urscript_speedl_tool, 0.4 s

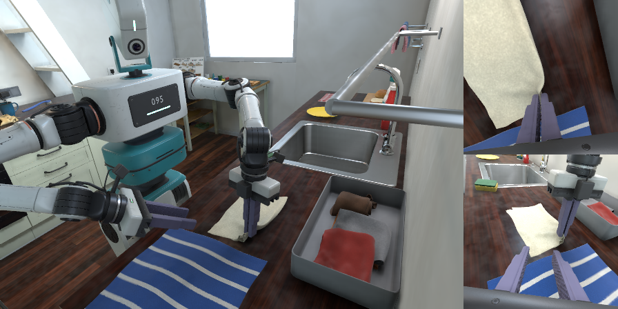R -142 441 547, 74 53 41, 48 0 -88, 43. L 20 505 563, -9 100 -5, 72 3 -70, 4. Base. Camera 1444, -3 44 90, 100 6 0

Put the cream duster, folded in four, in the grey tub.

speedl(in_tool([0.000, 0.000, 0.000, 0.00, 0.00, 0.00]), a=5) # right
rq_move(169) # right
speedl(in_tool([0.009, -0.028, -0.076, 0.03, -0.09, 0.27]), a=5) # left
rq_move(251) # left
set_base([0.000, 0.000, 0.000])
